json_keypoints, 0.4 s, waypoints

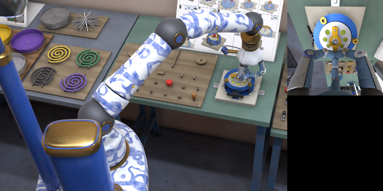R 418 -495 65, 0 -1 -100, 70 -72 1, 0, tips 0 -7 132, 7 4 132, -8 4 131. Base. Camera -878 -301 1317, 69 11 -71, 5 -99 -10
{"arm": {"points": [417.4, -494.0, 185.3, 411.0, -488.1, 65.2, 424.9, -502.4, 65.4], "thumb": [0.0, -7.3, 132.0], "index": [6.5, 4.1, 131.9], "middle": [-7.5, 4.1, 131.4]}, "base": [0.0, 0.0, 0.000]}

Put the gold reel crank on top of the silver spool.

{"arm": {"points": [415.7, -495.3, 183.6, 411.4, -487.5, 63.5, 425.5, -502.4, 63.8], "thumb": [0.0, 1.8, 125.1], "index": [-5.6, -3.6, 121.1], "middle": [4.6, -2.4, 121.8]}, "base": [0.1, -0.1, 0.000]}
